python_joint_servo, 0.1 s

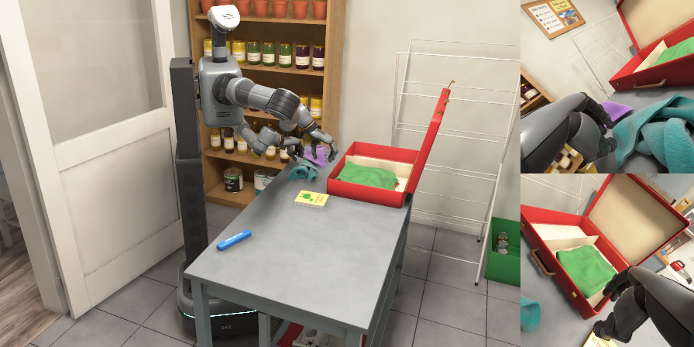R joints 69 80 -101 142 25 -72 112, 458 -185 972, -1 -1 -100, 96 -26 -1, 46, tips 16 16 124, 26 78 125, 6 78 125, -15 78 121. L joints 7 24 -72 109 -43 -100 100, 401 55 870, 32 16 -93, -82 -45 -36, 15, tips 16 -32 123, 25 -63 125, 6 -62 125, -14 -60 121. Torso joints 733. Base. Camera -27 -1876 1748, 11 89 -44, 99 -13 -2
right.servo_j([1.202, 1.402, -1.764, 2.470, 0.428, -1.262, 1.948])
right.gripper.move(0.046)
right.move_thumb(0.016, 0.016, 0.124)
right.move_index(0.026, 0.078, 0.125)
right.move_middle(0.006, 0.078, 0.125)
right.move_ring(-0.015, 0.078, 0.121)
left.servo_j([0.127, 0.414, -1.263, 1.899, -0.753, -1.741, 1.741])
left.gripper.move(0.015)
left.move_thumb(0.016, -0.032, 0.123)
left.move_index(0.025, -0.063, 0.125)
left.move_middle(0.006, -0.062, 0.125)
left.move_ring(-0.014, -0.060, 0.121)
torso.move(0.733)
base.move(0.000, 0.000, 0.000)

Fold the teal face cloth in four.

right.move_index(0.026, 0.077, 0.125)
left.servo_j([0.120, 0.404, -1.242, 1.922, -0.717, -1.751, 1.714])
left.gripper.move(0.024)
left.move_thumb(0.016, -0.025, 0.123)
left.move_index(0.025, -0.068, 0.125)
left.move_middle(0.006, -0.068, 0.125)
left.move_ring(-0.014, -0.068, 0.121)
